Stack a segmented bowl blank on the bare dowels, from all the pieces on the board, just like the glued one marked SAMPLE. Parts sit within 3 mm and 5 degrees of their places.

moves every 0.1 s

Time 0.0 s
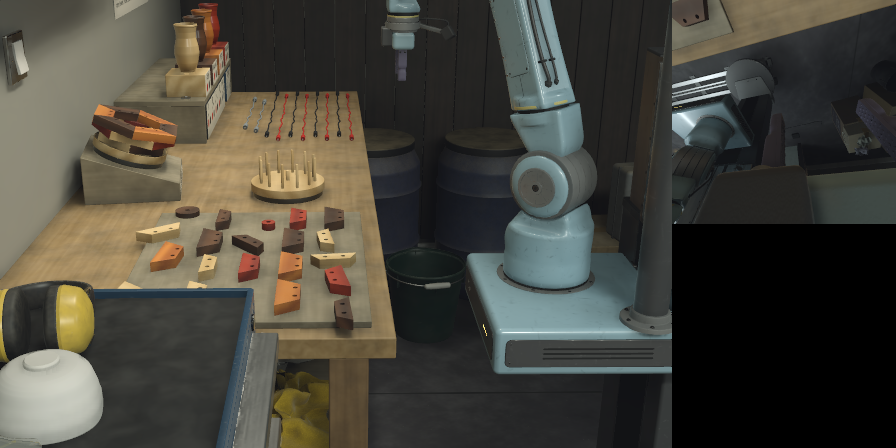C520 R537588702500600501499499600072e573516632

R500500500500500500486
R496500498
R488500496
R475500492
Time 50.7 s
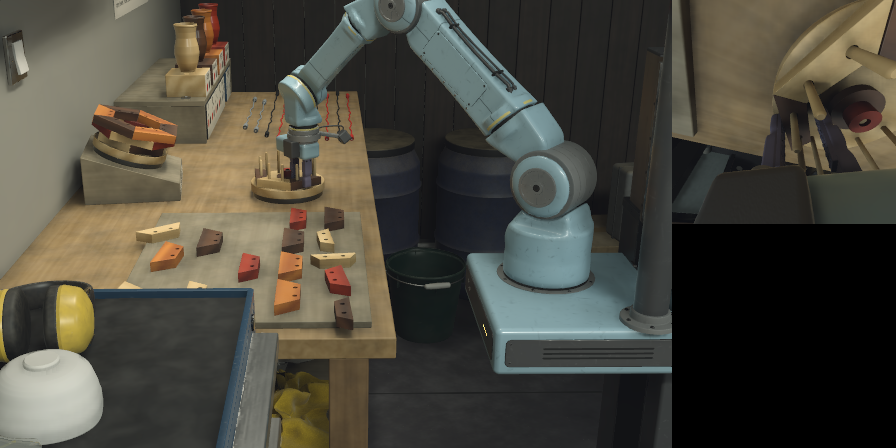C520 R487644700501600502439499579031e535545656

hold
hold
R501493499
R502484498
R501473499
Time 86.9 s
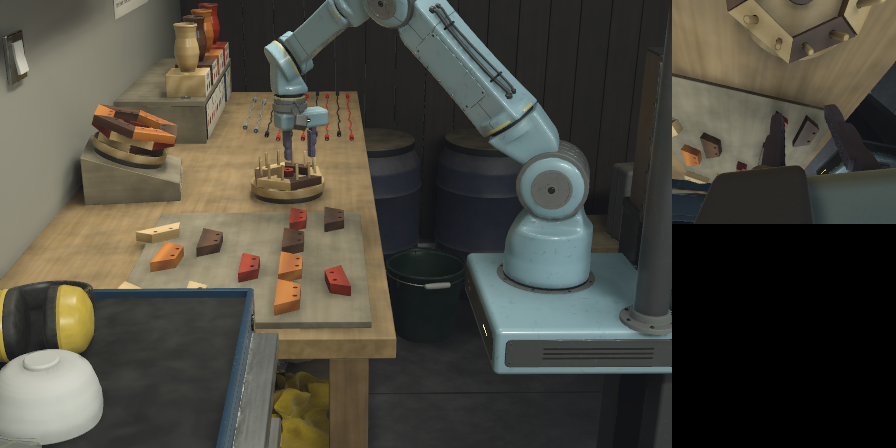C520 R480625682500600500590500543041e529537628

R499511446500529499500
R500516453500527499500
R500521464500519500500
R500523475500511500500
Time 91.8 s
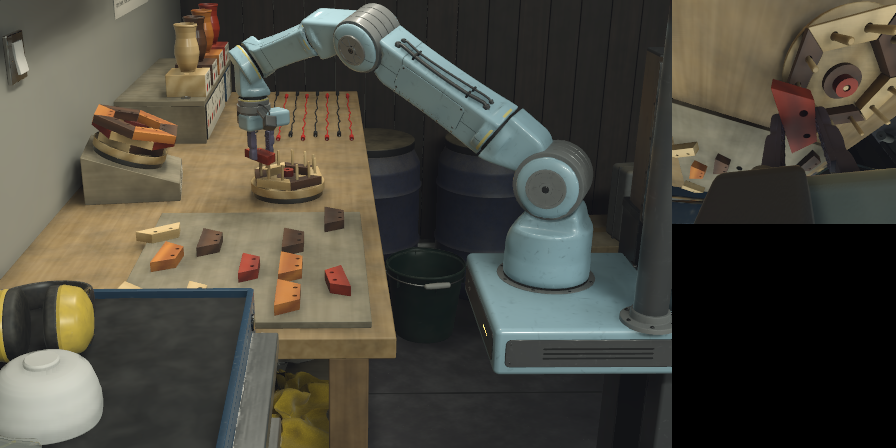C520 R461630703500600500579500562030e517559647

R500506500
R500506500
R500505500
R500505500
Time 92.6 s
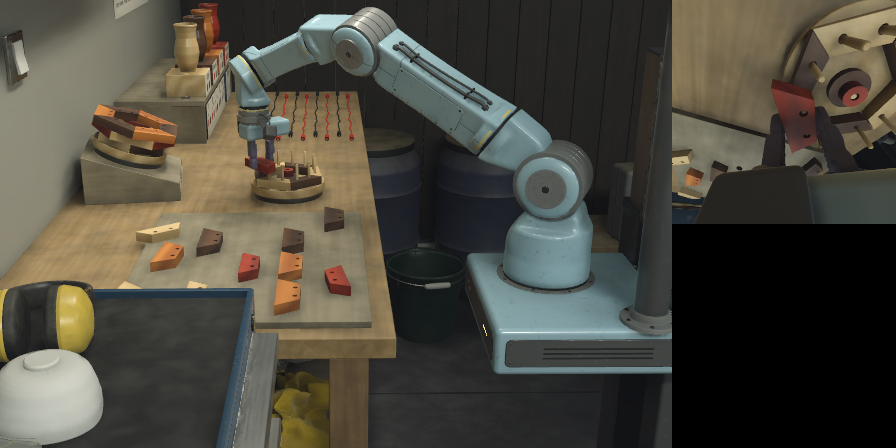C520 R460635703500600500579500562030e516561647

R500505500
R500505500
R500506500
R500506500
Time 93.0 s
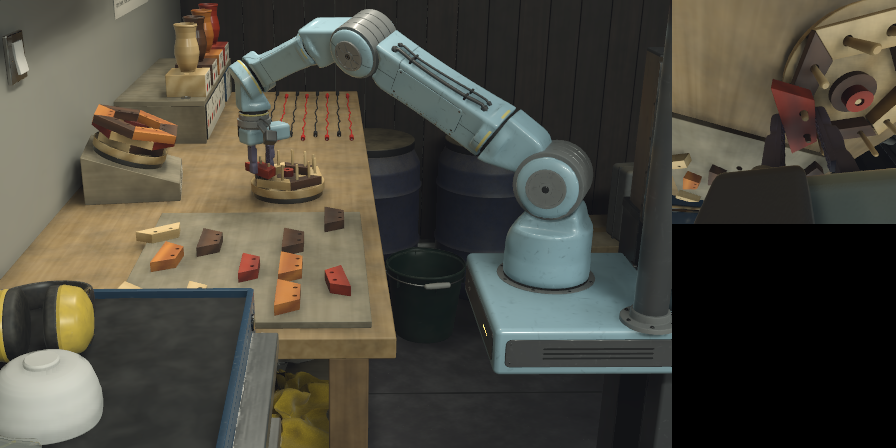C520 R460637703500600500579500562030e516562648

R500505500
R500505500
hold
R500501500
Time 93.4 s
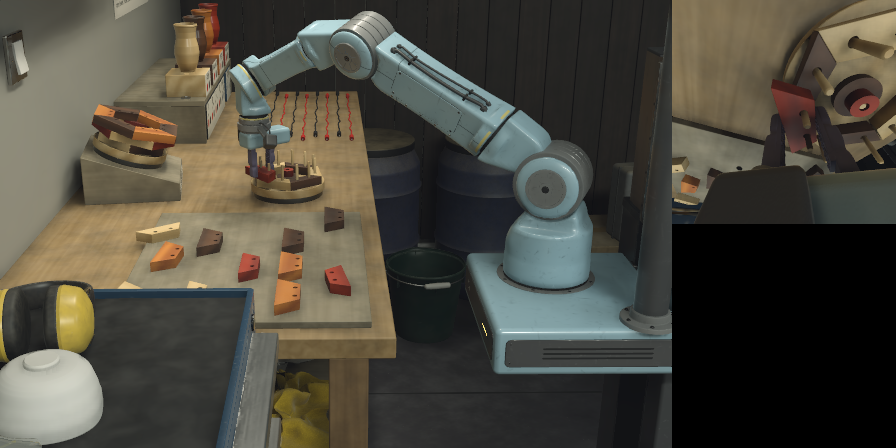C520 R460639703500600500579500562030e515563648

hold
hold
R500500500500500500510
R500500500500500500508
hold
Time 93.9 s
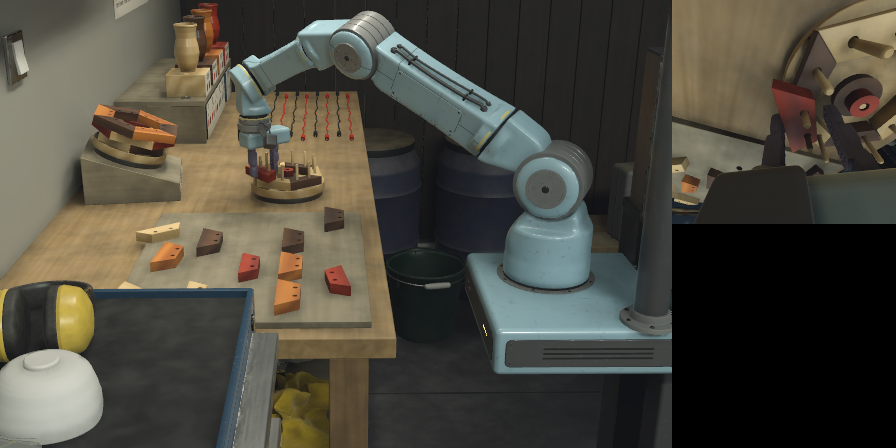C520 R460639703500600500579500562038e515563648

hold
hold
hold
R499492500
R498484499
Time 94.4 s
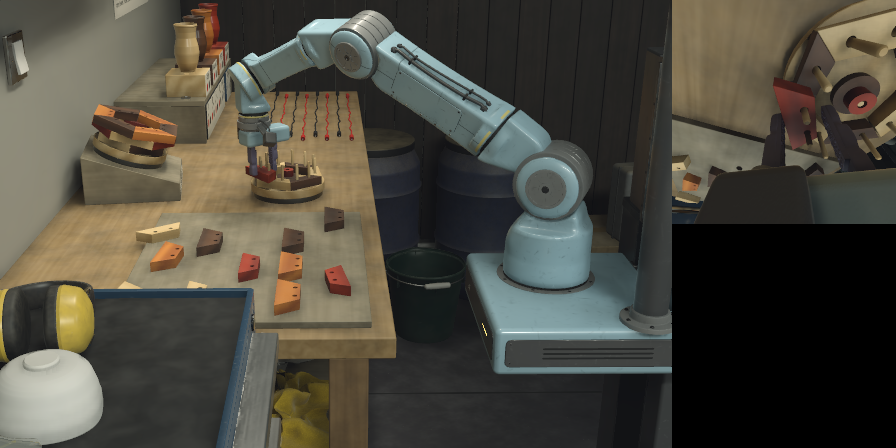C520 R460637703500600500579500562038e516562648

R498476497
R499475493500500500503
R498479481500501500500
R496486466500502500500
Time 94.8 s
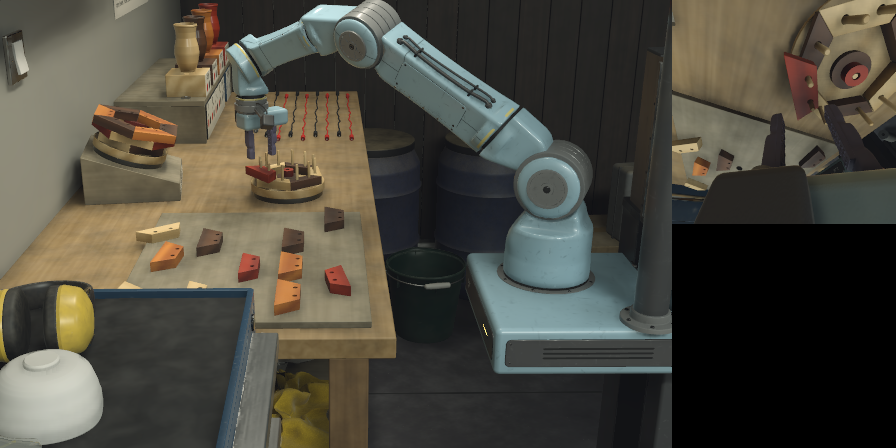C520 R459628697500600500579500561041e517557644

R493491453500504500500
R493494447500506500500e499482460
R493496445500507499500
R493497444500508499500
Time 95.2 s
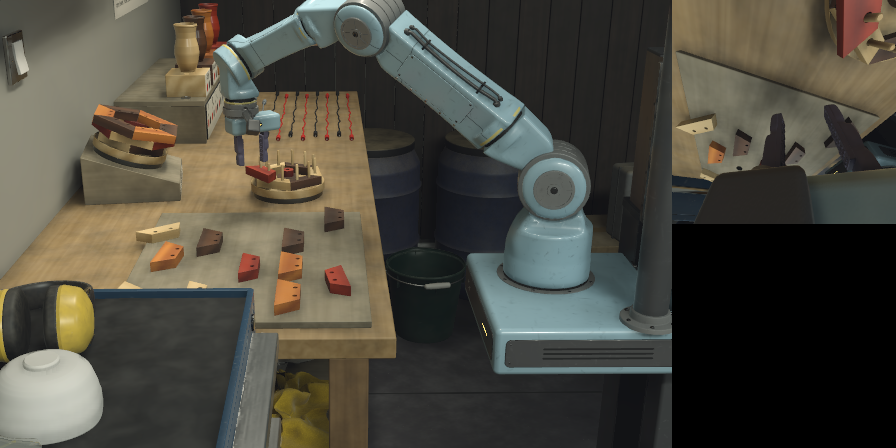C520 R457625677500600500584500555041e518549628

R494498446500509500500
R493499445500509500500
R493499446500508500500
R493499445499508500500
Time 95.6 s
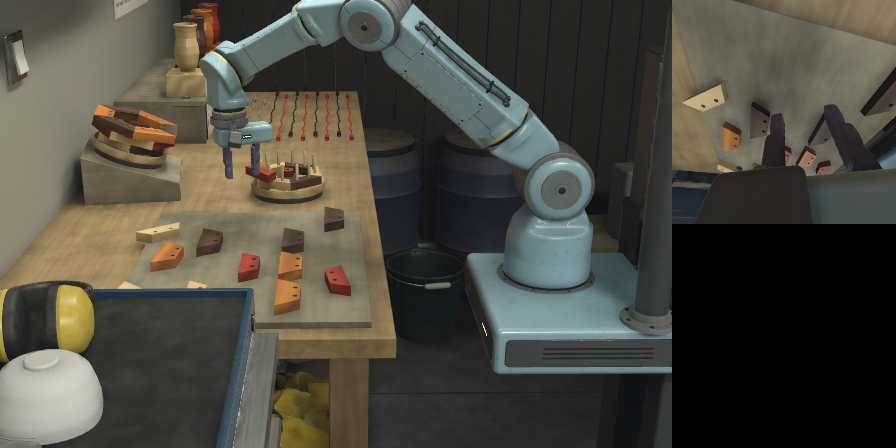C520 R454624649500600500591500541041e519544612

R493499446500509500500
R493500446500509499500
R494501446500508499500
R493501446500508500500
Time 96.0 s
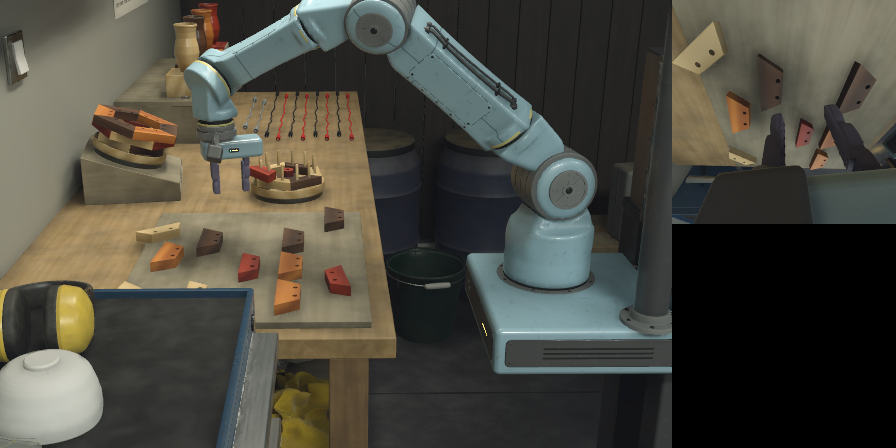C520 R451624626500600501596499529041e521543598

R493501444500508500500
R493502445500508500500
R493504446500509500500
R493504447500509500500
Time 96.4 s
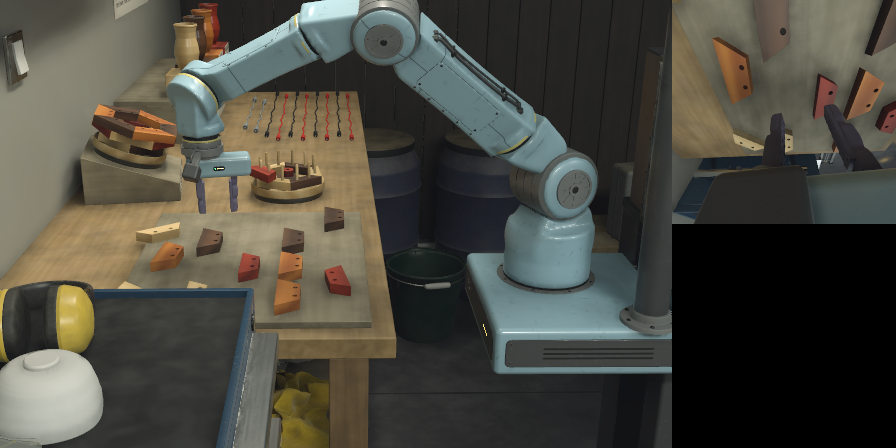C520 R448626602500600501599500516041e522545585

R493506446499508500500
R493508446499508500500
R493511447500507500500e499518468
R494514450500506500500
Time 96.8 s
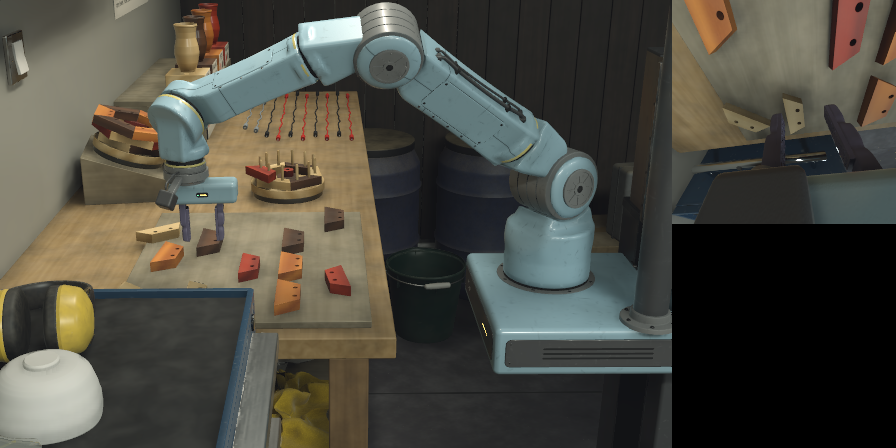C520 R445630578501600500600499504041e522551572

R495518458500504501500
R496520470500502501500
R498518483
R499513493
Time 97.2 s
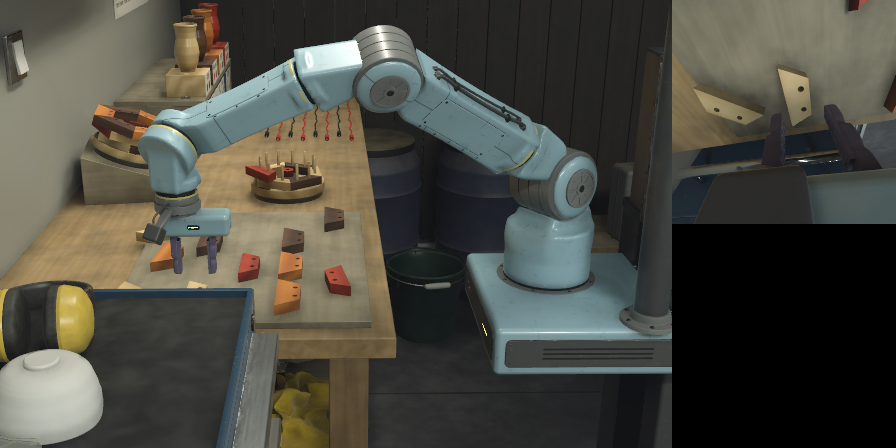C520 R444637567500600500600500501041e521558564

R500506498
R500502500
hold
hold
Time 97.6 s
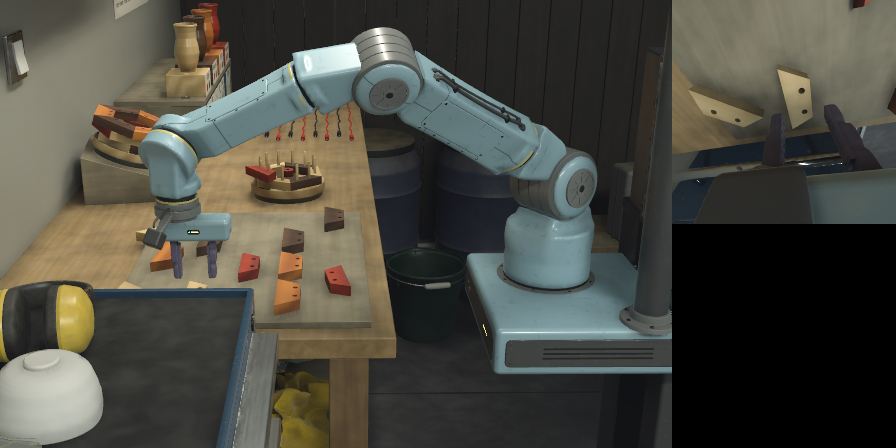C520 R444638566500600500600500501041e521559564

R500504500
R500508500
R501512500
R501513501
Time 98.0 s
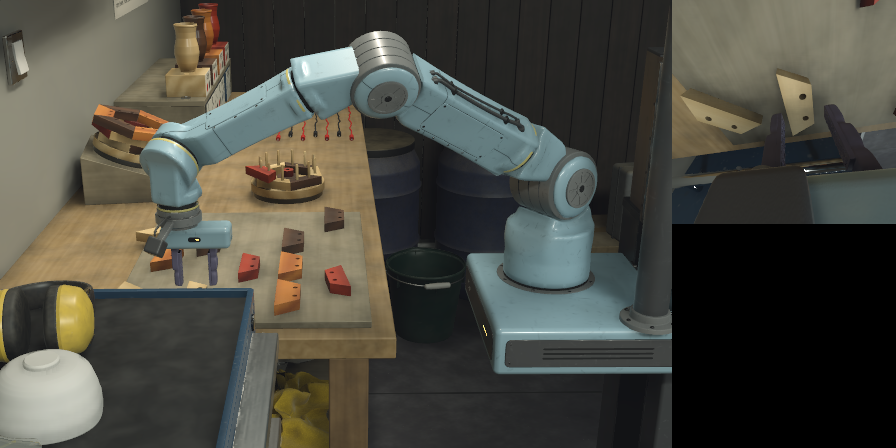C520 R444642566500600500600500502041e520560563

R501514500
R500514501
R501510500
R501508500500500500460
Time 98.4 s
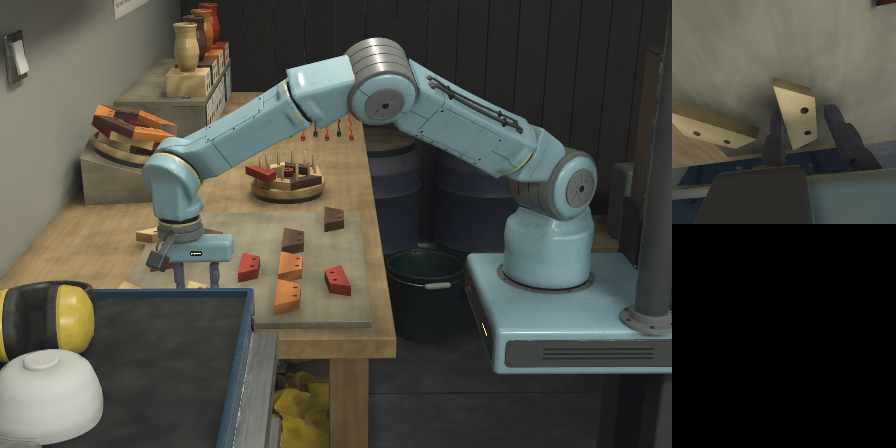C520 R444647567500600500600500501041e519562563

R501505500
hold
hold
hold
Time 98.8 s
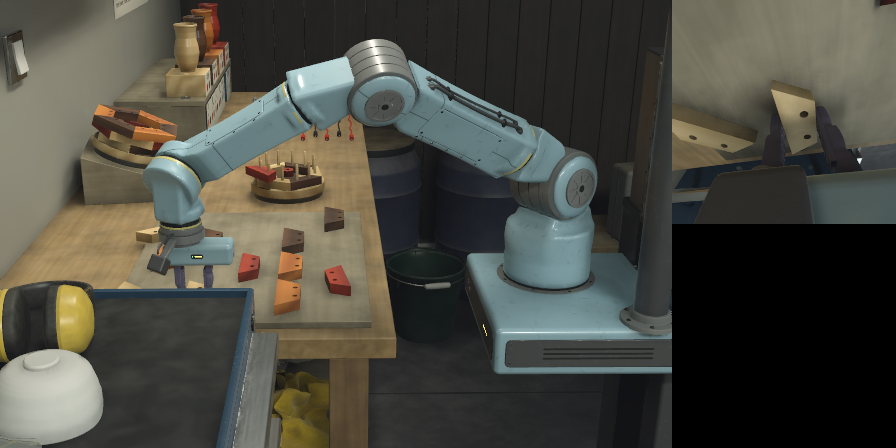C520 R444649567500600500600500502030e519563563

hold
R500492500
R500482501
R502470506500499500500
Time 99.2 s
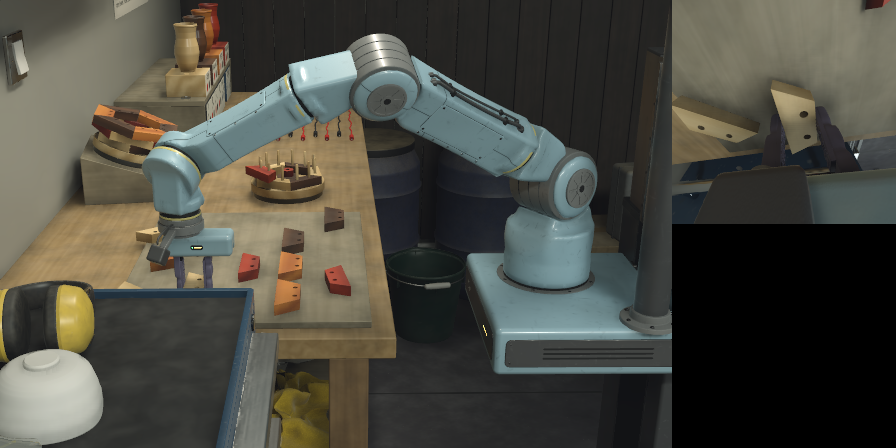C520 R445643567500600500600500502030e520561563

R504463515500496500500
R508466531500490500500
R512472545500485499500
R515480553500480499500
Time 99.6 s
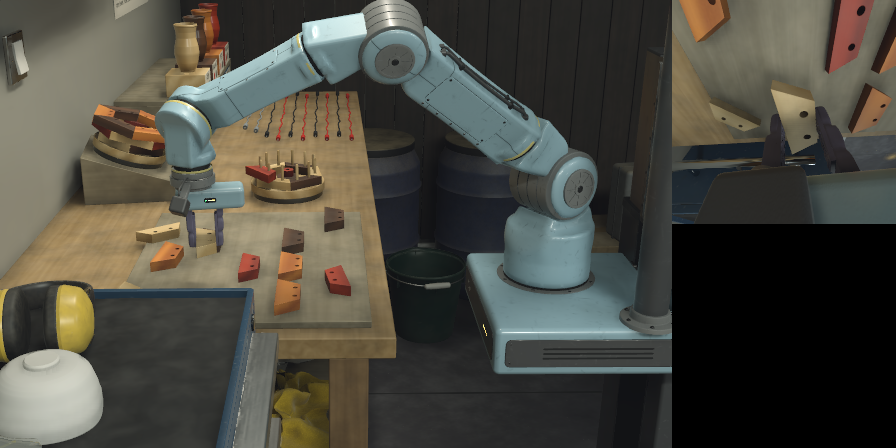C520 R448629582500600500598500519030e524550572

R516486556499476499500
R516490558499475500500
R516493558500475500500
R516495558501475500500
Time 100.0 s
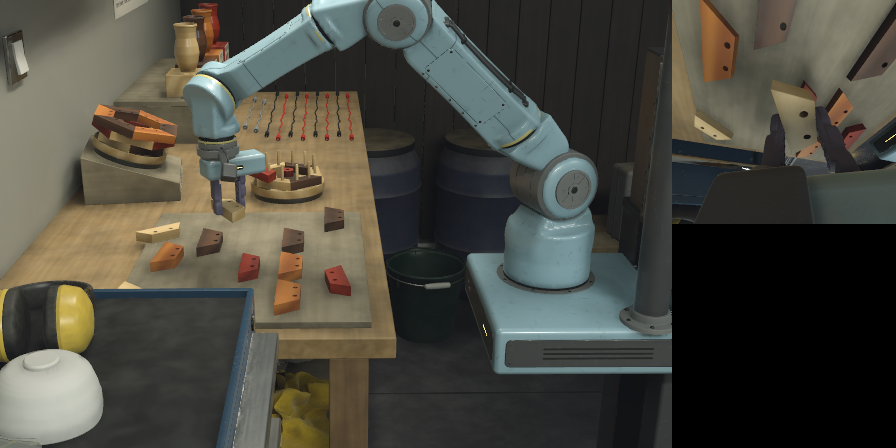C520 R455626608500600500584500554030e527540588

R516497558500475499500
R516498559500475499500
R516498559500475500500
R516499559500475500500
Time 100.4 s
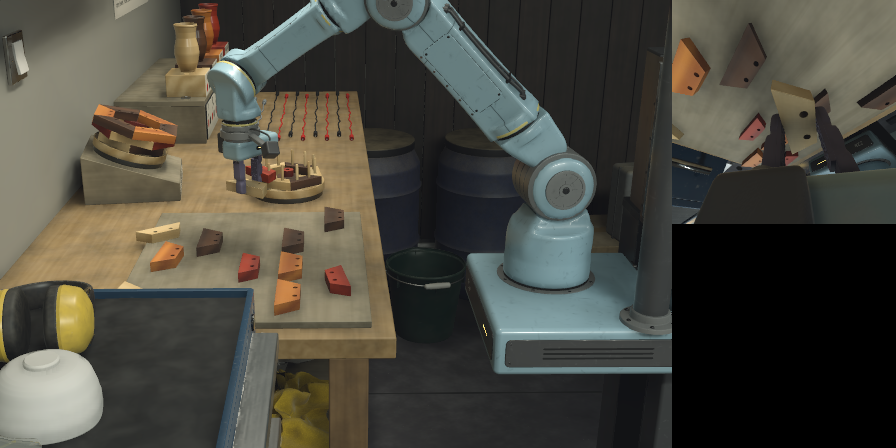C520 R462625633501600500558499582030e529536605

R516500559500475500500
R516501559500474500500
R516501558500475500500
R515501558501475500500e503503532
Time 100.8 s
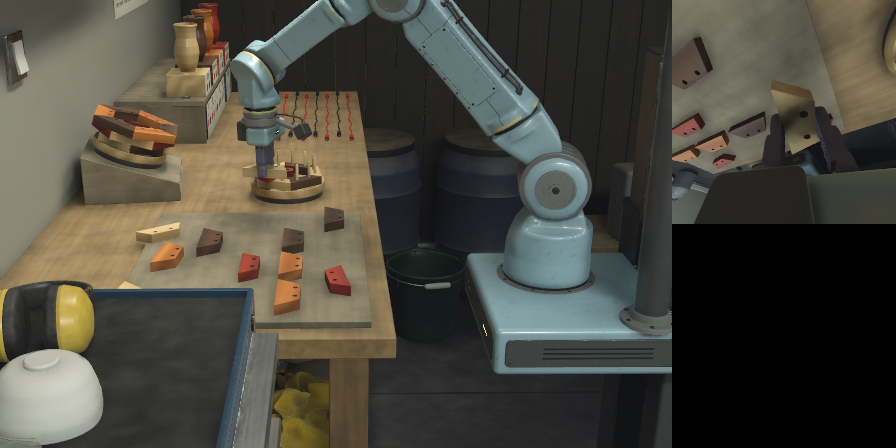C520 R469625660501600500523499597030e530535621

R516501558501475500500
R516502558500477500500
R516503558500481500500
R513505549500487500500
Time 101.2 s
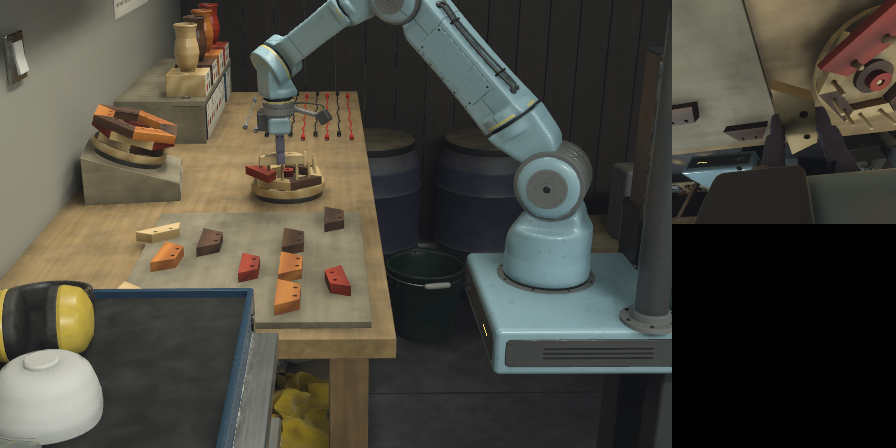C520 R476626685502600501491499600030e532538636

R511505539500492501500
R507505527
R504505515
R501504506
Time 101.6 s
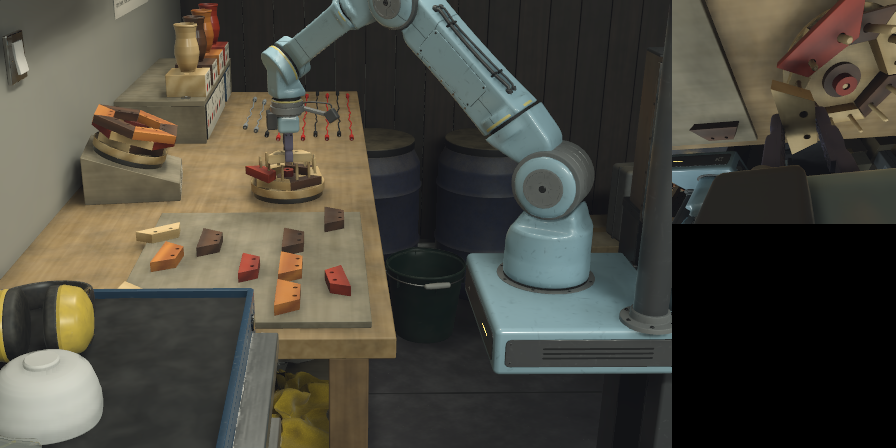C520 R479629695501600501486499599030e532541645

hold
R500500500
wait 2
R500502500
R499505499
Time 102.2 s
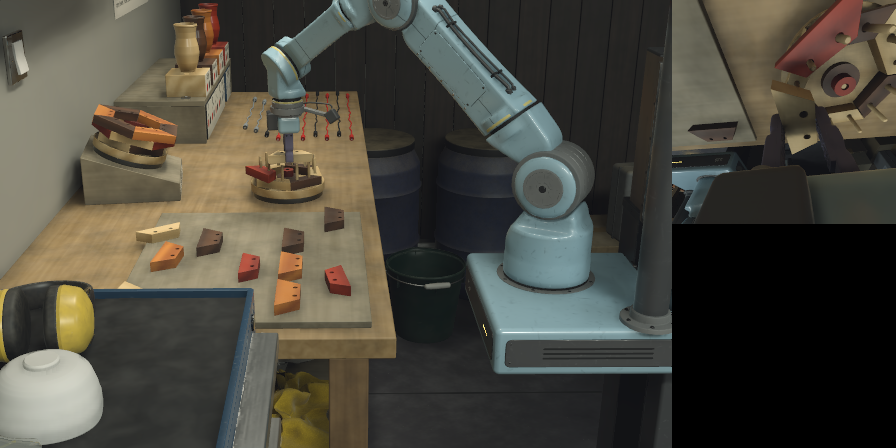C520 R479629695501600501487499599030e532541645

R499506499
R500506500
R500506500
R500506500
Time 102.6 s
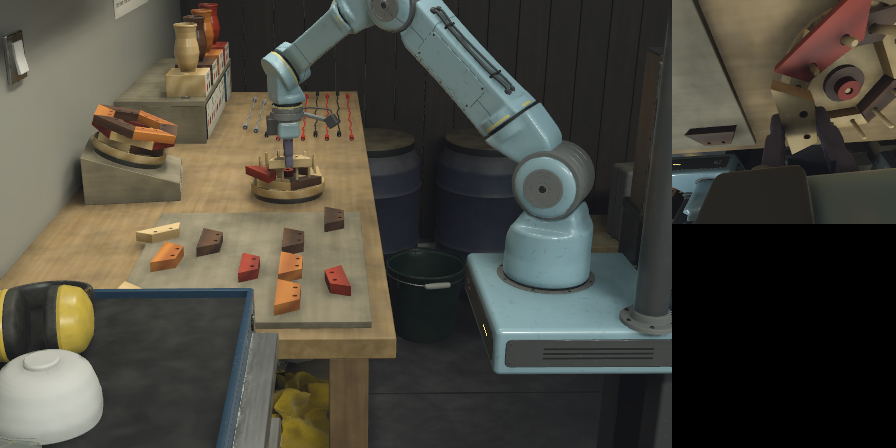C520 R478632695501600501487499599030e531542645

R500505500
R500505500
R500505500
R500506500
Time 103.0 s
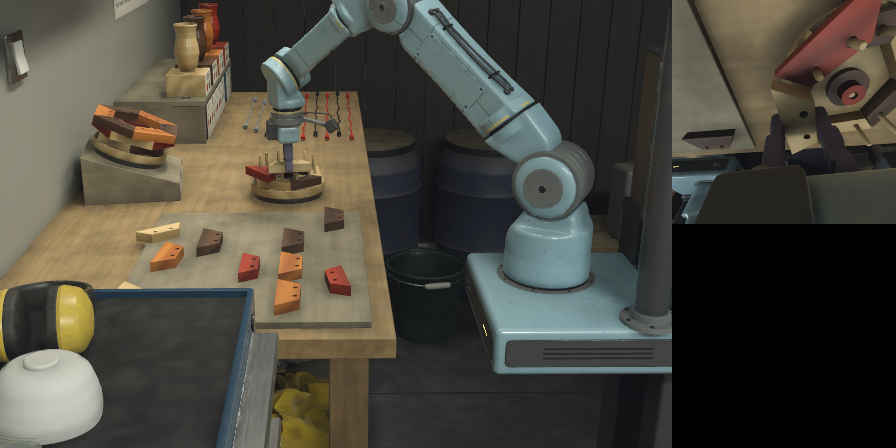C520 R478634695501600501487499599030e531543646

R500506500
R500505500
R500505500
R500506500
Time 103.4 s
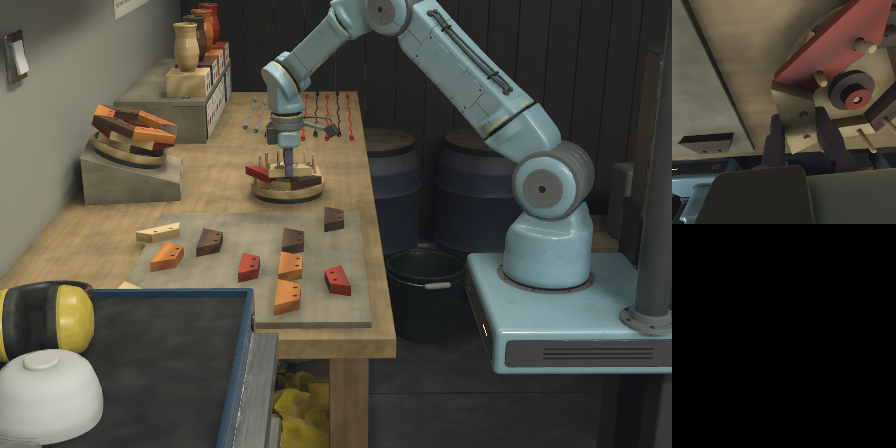C520 R478636695501600501487499599030e530544646

R500506500
R500505500
R500505500
R500504500
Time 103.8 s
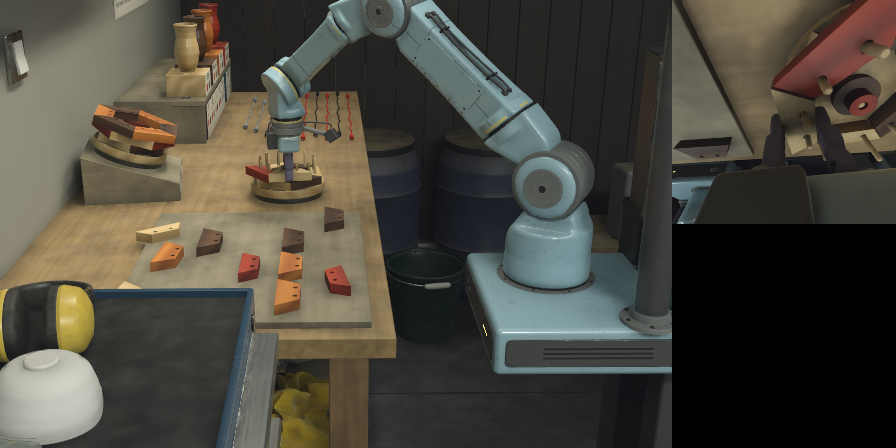C520 R478639695501600501487499599030e529545647

hold
hold
R500500500499500500510
R500500500499500500508
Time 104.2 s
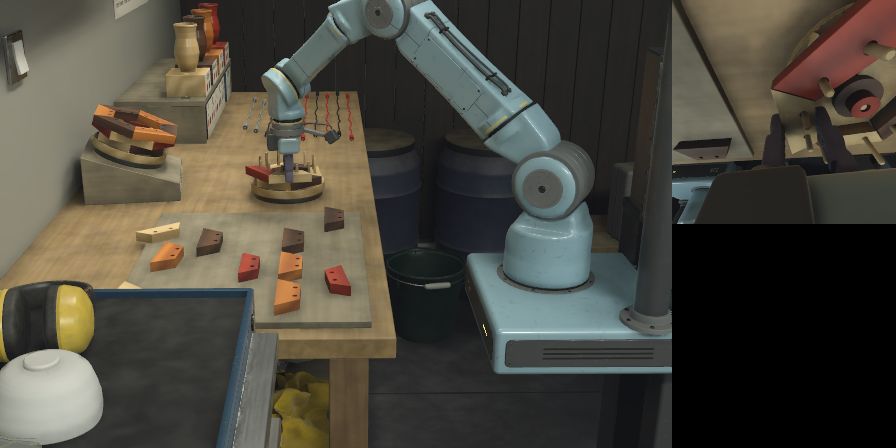C520 R478640695501600501487500599034e529545647

hold
hold
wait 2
R500493499
R500485498
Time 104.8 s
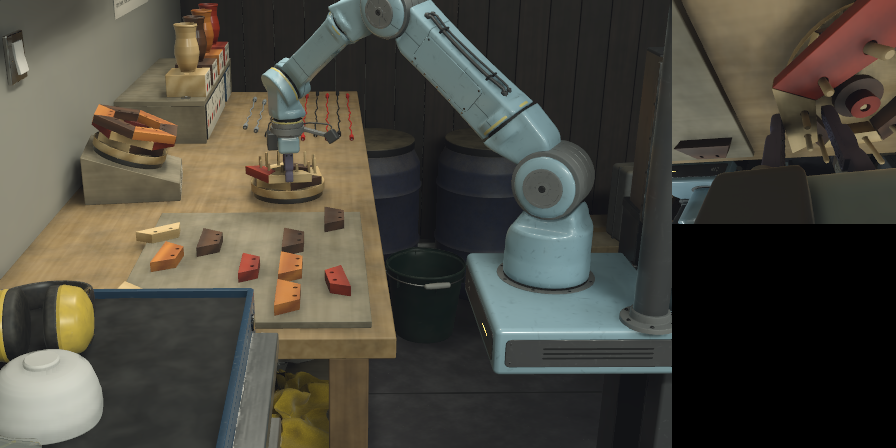C520 R478639695501600500487500599038e529545647

R500477498
R498473498500500500503
R491476490500499500500
R482484479500497500500
